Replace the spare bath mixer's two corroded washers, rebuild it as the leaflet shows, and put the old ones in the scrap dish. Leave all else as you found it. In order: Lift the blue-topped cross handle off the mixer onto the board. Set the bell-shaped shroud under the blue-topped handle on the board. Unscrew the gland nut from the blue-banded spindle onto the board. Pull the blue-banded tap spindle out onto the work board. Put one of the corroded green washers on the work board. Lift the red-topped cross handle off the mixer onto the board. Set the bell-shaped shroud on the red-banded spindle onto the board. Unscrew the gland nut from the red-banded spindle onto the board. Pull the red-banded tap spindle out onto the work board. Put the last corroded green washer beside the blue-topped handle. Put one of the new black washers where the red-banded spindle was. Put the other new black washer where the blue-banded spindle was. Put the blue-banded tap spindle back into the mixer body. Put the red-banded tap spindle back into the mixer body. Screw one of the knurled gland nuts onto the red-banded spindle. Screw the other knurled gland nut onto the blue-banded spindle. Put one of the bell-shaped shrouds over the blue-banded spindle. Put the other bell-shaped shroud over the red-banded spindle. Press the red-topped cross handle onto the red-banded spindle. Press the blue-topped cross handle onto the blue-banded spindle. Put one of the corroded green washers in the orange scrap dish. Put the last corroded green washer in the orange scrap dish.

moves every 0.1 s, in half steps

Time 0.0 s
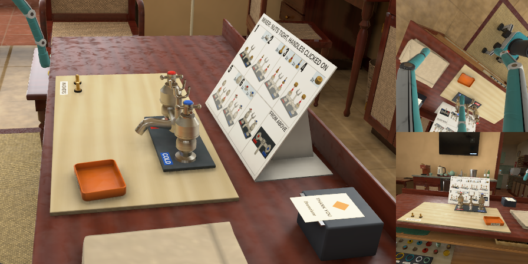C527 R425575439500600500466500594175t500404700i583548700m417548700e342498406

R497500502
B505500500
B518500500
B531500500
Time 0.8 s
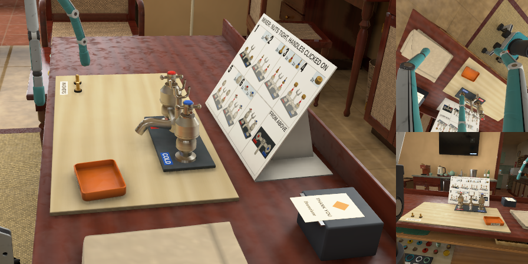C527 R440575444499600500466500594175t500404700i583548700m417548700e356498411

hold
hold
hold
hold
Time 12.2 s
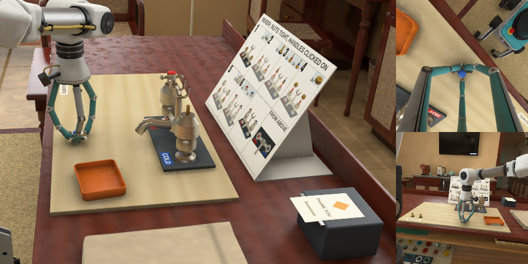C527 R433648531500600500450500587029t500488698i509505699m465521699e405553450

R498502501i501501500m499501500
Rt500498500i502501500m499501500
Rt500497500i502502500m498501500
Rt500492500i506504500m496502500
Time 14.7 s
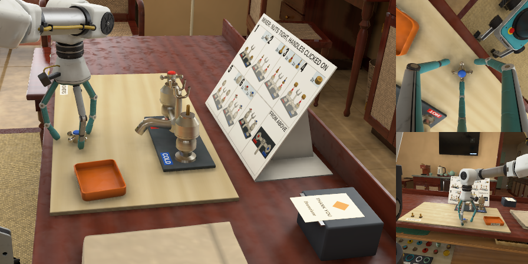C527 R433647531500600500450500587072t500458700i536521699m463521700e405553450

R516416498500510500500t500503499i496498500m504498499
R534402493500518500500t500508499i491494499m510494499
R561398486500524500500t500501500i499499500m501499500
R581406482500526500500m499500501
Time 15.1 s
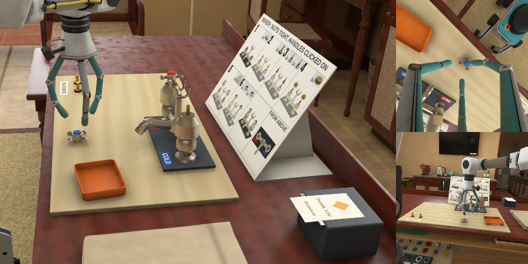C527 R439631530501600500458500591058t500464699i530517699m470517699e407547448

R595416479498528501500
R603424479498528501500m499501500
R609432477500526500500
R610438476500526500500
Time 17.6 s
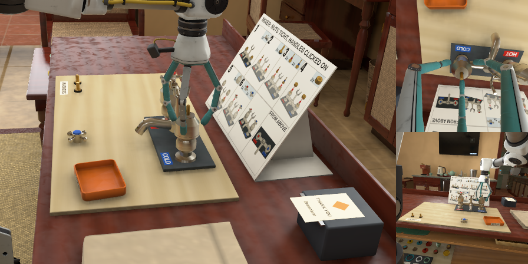C527 R499628517500600500516500599065t500461700i534519699m466519699e422545472

hold
hold
Rt500503500i498499500m502499500
Rt500505500i496498500m504497500
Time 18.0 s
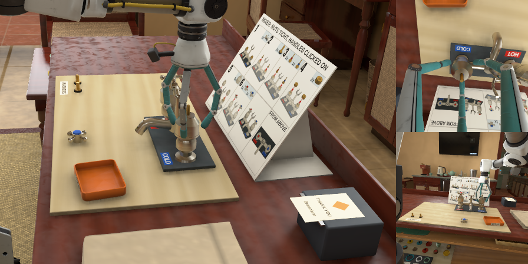C527 R500629517500600500515500599063t500463700i533519699m467519700e422545472

Rt500505500
Rt500505500i496498500m504497500
Rt500505500i496498500m505498500
Rt500505500i496498500m505498500
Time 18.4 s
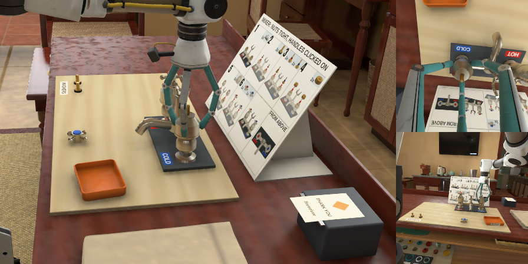C527 R500629517500600500516500599051t500469700i528516699m472516700e422545472

Rt500499500i496498500m505498500
Rt500503499m503498499
Rt500508498i492495498m508495498
Rt500513497i487493496m513492496
Ri486492496m514492496
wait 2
R497482502
R497466502m514491496
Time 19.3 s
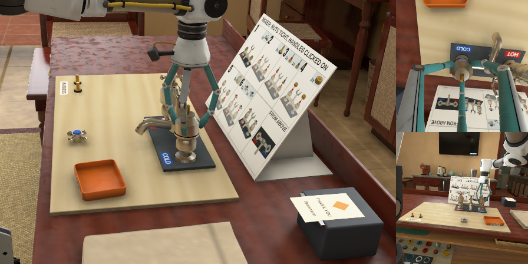C527 R500628517500600500516500599049t500470699i527515699m473515699e422545472

R497452502
R497446502
R497430502
R496418498500502500500
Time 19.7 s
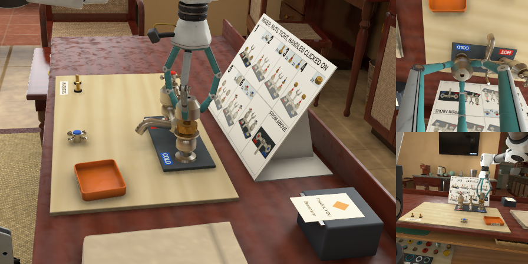C527 R499618517500600500515500599049t500470699i527516699m473515699e423541470

R488426479500510500500
R478448455500520500500
R467488425500526500500
R460522406501530502500
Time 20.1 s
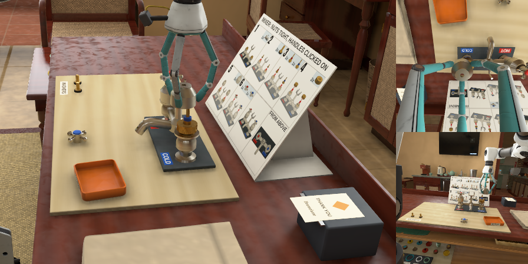C527 R496610508501600500527500596049t500470699i527516699m473515699e420538462

R459556404501530502500
R463578413500530500500
R469600431500530500500
R476610448500530500500
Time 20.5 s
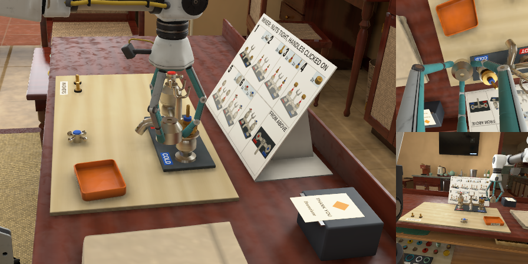C527 R490625493500600500545500589049t500470699i527516699m473515699e412541451

R483614465500530500500
R488608476500528500500
R492590489500528500500
R495568496499528498500
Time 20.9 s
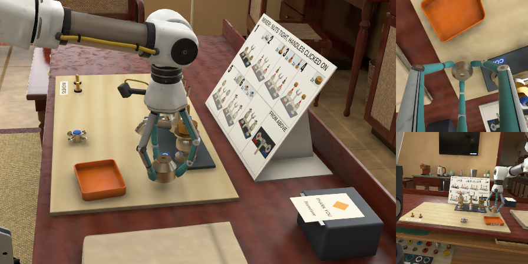C527 R489643488499600501560500580049t500470699i527516699m473515699e409548452

R497544500499520498500
R496528501t500508498i490494497m510493497
R496514501t500503499i497498499m504498499
Rt500499500i501500500m499500500
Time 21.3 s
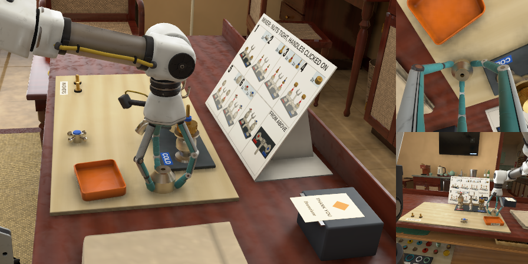C527 R489648488500600500566500576050t500469699i527516699m473516699e409551454

Rt500499500i501501500m499501500
Rt500498500i502501500m498501500
Rt500498500i502501500m498501500
Rt500494500i505503500m495503500
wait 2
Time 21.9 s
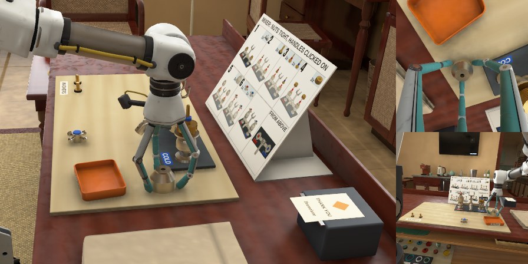C527 R488648488500600500565500576062t500463699i532519699m468519699e409551453

R498500501
hold
hold
R497486502
R497472502
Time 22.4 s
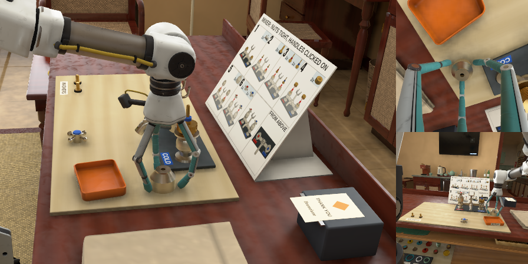C527 R489647488500600500565500576064t500462699i533519699m467519699e409551453

R498448501
R498432501t500502500i498499500m502499500
R500412507500502500500t500504500i496498500m504497500
R502400516
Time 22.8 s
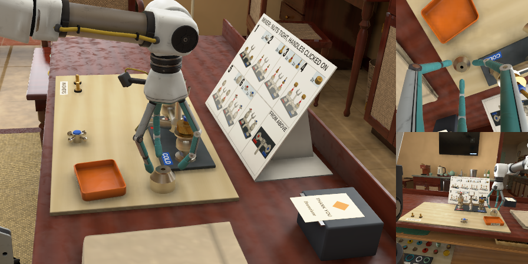C527 R489635489501600500566499575059t500465699i531518699m469518699e409546450

R508396531500504500500t500502500i497498500m503498500
R515398546t500506499i492495498m508495498
R522408563498504501500t500501500i499499500m502499500
R527418576498504501500t500505499i494496499m507496498e544474552
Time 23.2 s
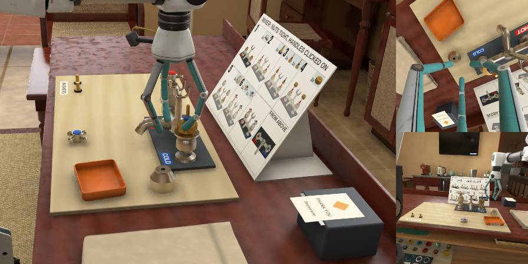C527 R492617497500600500567500574048t500468699i526515698m474514699e413541452

R530436587500504500500t500498501i504502501m496503501e551478565
R532454590500504500500t500498501
R529482582500504500500
R524504569500504500500
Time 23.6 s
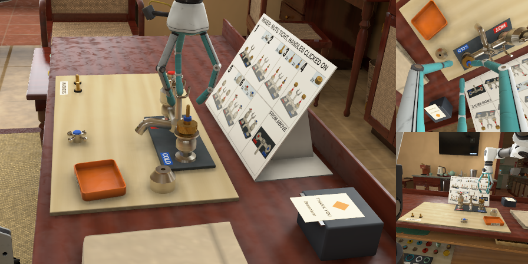C527 R498610512500600500569500572054t500467700i529516699m471517699e421538464

R514518544500504500500
R506522523
R500516507
R497510502499502498500
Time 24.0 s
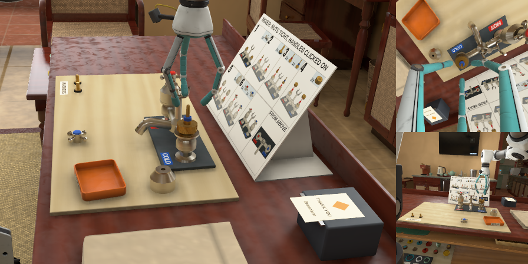C527 R500613517500600500570500571054t500467700i529517699m471517699e423539470

hold
hold
hold
R497524500
R498546501
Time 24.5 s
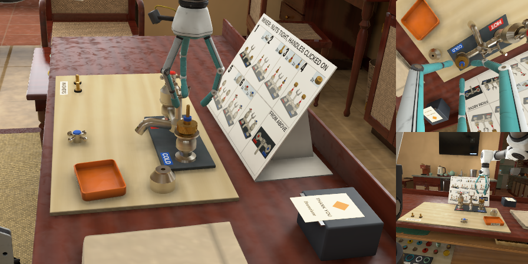C527 R500614517500600500571500571054t500467700i529517699m471517699e423539470

R498566501
R498566501
R497556500
R497540502
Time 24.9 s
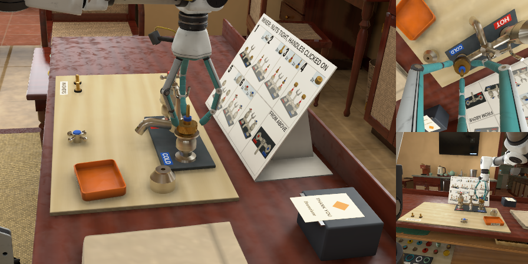C527 R500626516500600500571501571054t500467700i529517699m471517699e422544472

R497520502
hold
Ri501501501
Rt500503500i499499501m502499500
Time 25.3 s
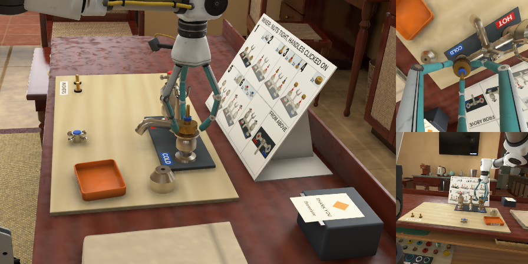C527 R500628517500600500571500571053t500467700i528516699m471517699e422545472

Rt500505500i497498501m504498500
Rt500505500i496497500
Rt500505500i495497500m504498500
Rt500501500i495497500m504498500
Ri499500500m504497500
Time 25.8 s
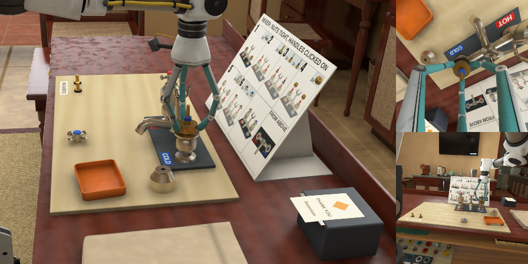C527 R500628517500600500571500571044t500471700i524514700m476514700e422545472

Rt500505499i495497498m504497499
Rt500511497i488493496m510494497
Rt500516496i481489494m516490495
Rt500515496m517490495
hold
Rm517489494
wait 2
R497500500500454500500
R497500500500410500500
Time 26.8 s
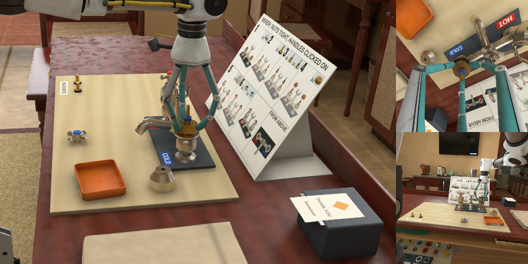C527 R499628517500600500566500575041t500473699i522513699m477514699e422545472

R500500500500378500500
R498500501500372500500
R498500501500370500500
R498498501500370500500i483488494m517492495
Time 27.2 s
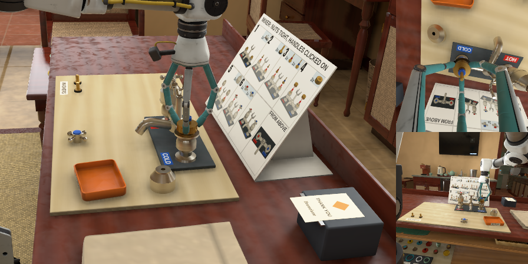C527 R499628517500600500505500600040t500473699i522514699m476512699e422543472

R498500501500370500500
R498500501500370500500
R498500501500370500500
R497500502500370500500
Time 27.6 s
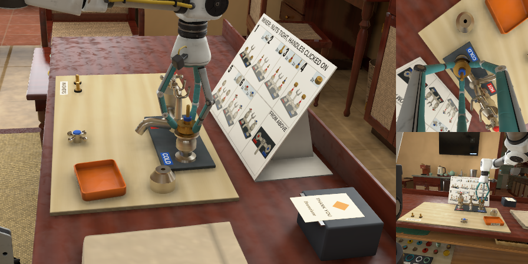C527 R500628516500600500425500566040t500474699i522514699m477513699e423542472

R497500502500370500500
R497500502499368498500i484487494m517492495
R497500502500368500500
R497500502500370500500
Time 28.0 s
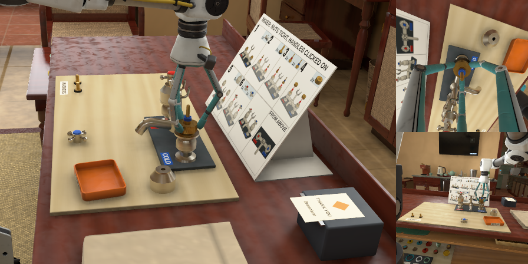C527 R500628517500600500400500491041t500474699i523513699m477513699e423541472

R498500501500370500500
R498500501502370499500
R497500502502370499500
R497500502500370500500
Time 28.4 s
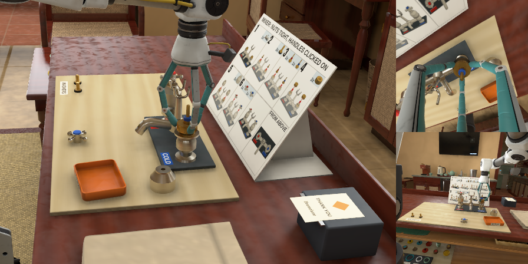C527 R500628517500600500438500422041t500474699i523513699m477514699e423540471

R498500501500370500500
R498500501500370500500
R498500501500370500500
R497500502500368500500
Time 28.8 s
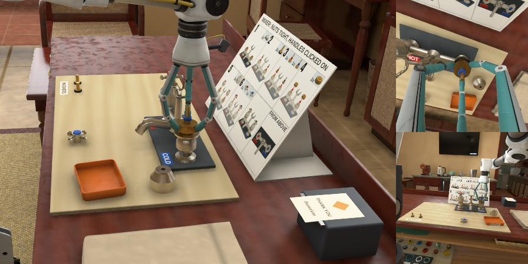C527 R500628517500600500513500401040t500474699i523513699m477513699e424539471

R497500502500368500500t500513497i484486494m518493495
R496500501500370500500
R497500500500370500500
R498500501500370500500
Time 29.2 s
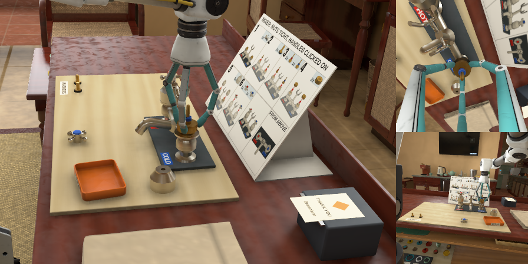C527 R500628517500600500581500442041t500474699i523513699m477514699e424538471

R498500501500370500500
R498500501500378500500
R498500501500414500500
R497500502500456500500i483489494m516492495
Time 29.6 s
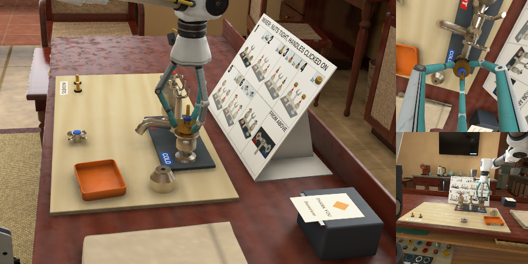C527 R500628517500600500599500510041t500473699i523512699m478514699e424537471

hold
hold
hold
Rt500510497i487492496m512493496
R497500500500510500500t500504499i496497499m504498499
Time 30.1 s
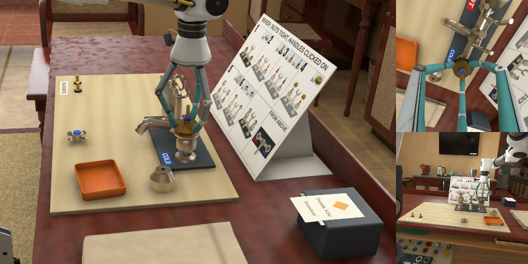C527 R500628517500600500599500516041t500473699i523512699m477514699e424537471

R497500500500548500500t500499500i501500500m499500500
R497500500500590500500t500499500i501501500m499501500
R497500502500620500500t500498500i501501500m498500500
R497500502500630500500t500498500i501502500m498501500
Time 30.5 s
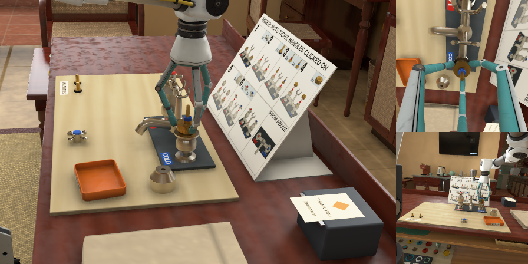C527 R500628517500600500596500472045t500471699i525513699m476516699e424538471

R497500502500632500500t500497500i502502500m497501500
R497500500500634500500m498501500
R498500501500634500500i502501500
R498500501500634500500i501501500m499500500
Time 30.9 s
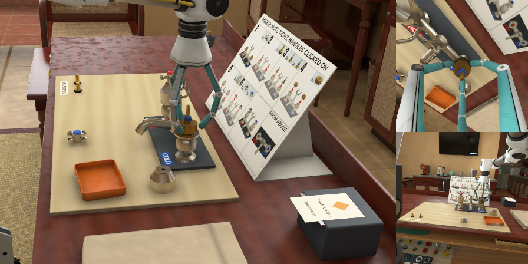C527 R500628517500600500544500410050t500468699i527515699m473517699e424538471

R497500502499634498500i501501500
R496500501499634498500i500501500
R496500501500634500500i500501500
R496500501500634500500
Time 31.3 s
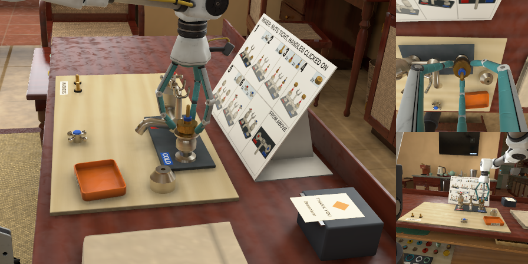C527 R500628517500600500463500407051t500468699i528516699m473516699e424539471

R497500502500634500500
R497500502500632500500
R498500501500634500500
R498500501500634500500
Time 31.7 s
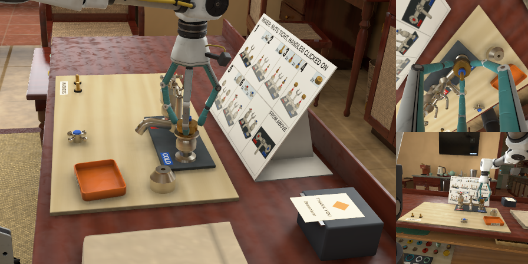C527 R500628517500600500407500464051t500468699i528516699m473516699e423540471

R497500502500634500500
R496500501500634500500
R498500504499634498500m497499500
R497500502497634500500
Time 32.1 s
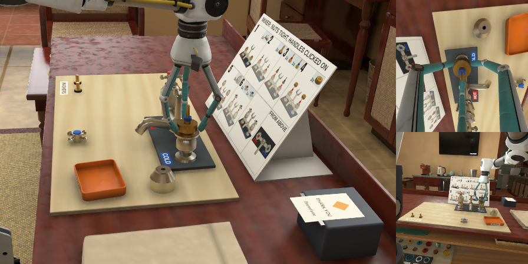C527 R500628516500600500411500545051t500468699i528516699m474517699e423541471

R497500502500634500500e499514508
R497500502500626500500t500502500i498499500m502498500
R497500500500586500500t500504500i496498500
R497500500500542500500m504498500
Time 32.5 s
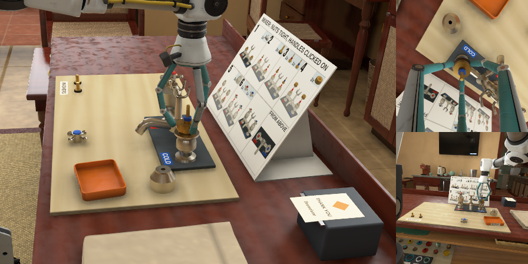C527 R500628517500600500465500594047t500470699i526515699m474514699e422543472

Rt500504500i496498500m503498500
Rt500504500i496498500m503498500
Rt500501500i497499500m502499500
Rt500506498i491495497m508495498
R497500502t500512497i484491495m515491496
R497500502500492500500t500514496i482490494m517490495
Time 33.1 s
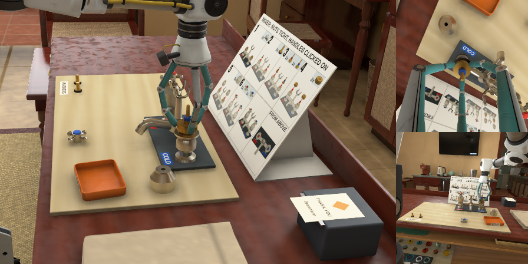C527 R500628517500600500470500595041t500473699i523514699m477513699e422543472

R497498502500454500500
R498498501500410500500i484490495
R498498501499380498500m517492495
R497498502499370498500t500512497i485488495
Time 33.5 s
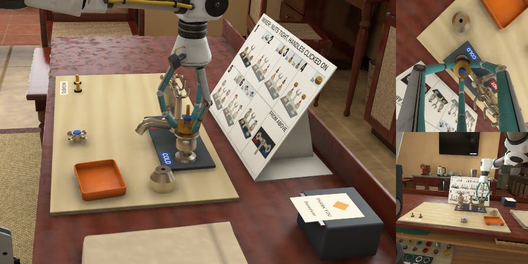C527 R500628516500600500432500573040t500474699i522514699m477513699e423542472

R497498502499368498500
R497500502500366500500
R497500502500366500500
R497498502500366500500
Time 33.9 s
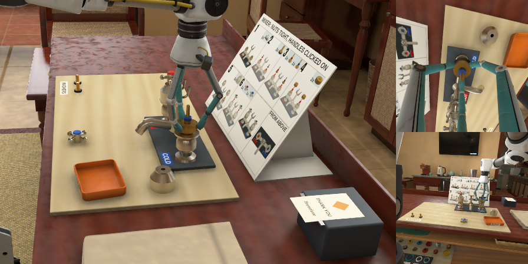C527 R500628517500600500400500499041t500474699i523514699m477513699e423541471

R497500502500366500500
R498500501499366498500
R497500500499366498500
R497500500499366498500
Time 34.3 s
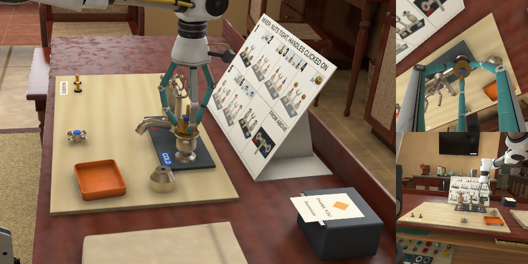C527 R500628517500600500433500426041t500474699i523514699m477513699e423540471

R497500500500366500500
R498500501500366500500
R498500501500366500500
R498500501500366500500
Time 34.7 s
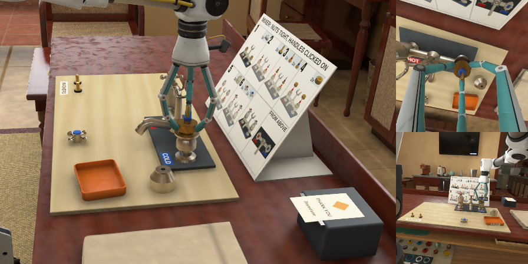C527 R500628517500600500510500400040t500474699i523514699m477513699e424539471

R497500500500366500500
R498500501500366500500
R496500501500366500500
R498500501500366500500
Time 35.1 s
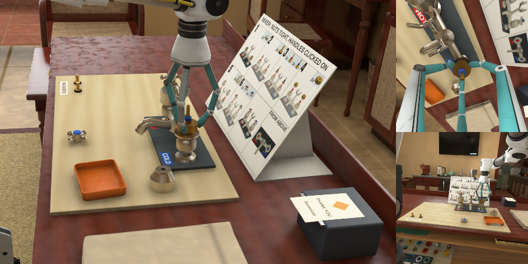C527 R500628517500600500580500440040t500473699i523513699m477513699e424538471

R498500501500366500500
R498500501500374500500
R497500502500412500500
R498500501500456500500
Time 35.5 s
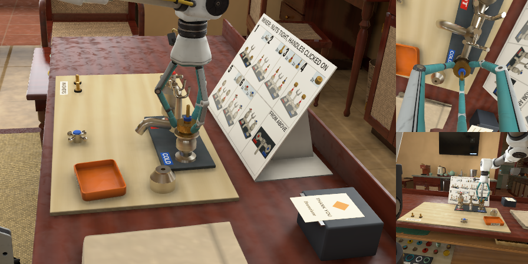C527 R500628517500600500599500510040t500473699i523513699m477513699e424537471

hold
hold
hold
Rt500509498i488492496m513494496
R497500502500508500500t500503499i496497499m504498499
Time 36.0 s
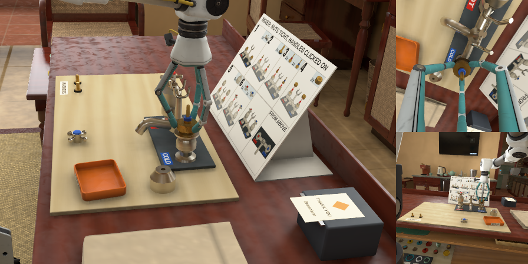C527 R500628517500600500599500516041t500473699i523513699m477513699e424537471

R497500502500546500500t500499500i501500500m499500500
R496500501500590500500t500499500i501501500m499501500
R496500501500620500500t500498500i501502500m498500500
R496500501500630500500t500498500i502502500m498500500
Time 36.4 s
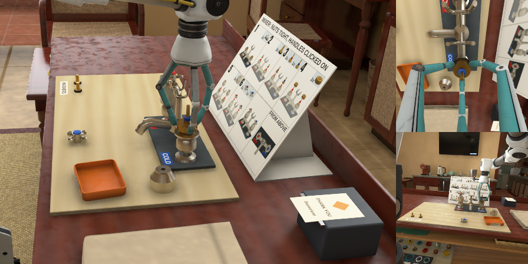C527 R500628517500600500593500462046t500471699i525514699m475515699e424538471

R497500500499634498500t500498500i502502500m498501500
R498500501499634498500
R497500502499634498500i501501500m499501500
R497500502500634500500t500499500i501501500m499501500
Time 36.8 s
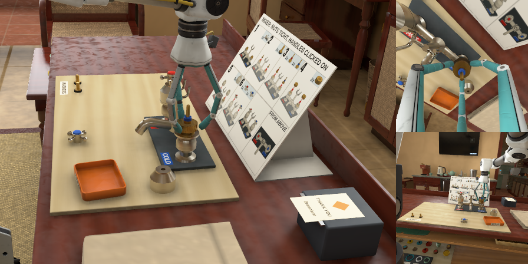C527 R500628517500600500535500406049t500469699i527515699m473515699e424538471

R496500501500634500500
R497500500500634500500
R497500502502634499500m499500500
R497500502499634498500
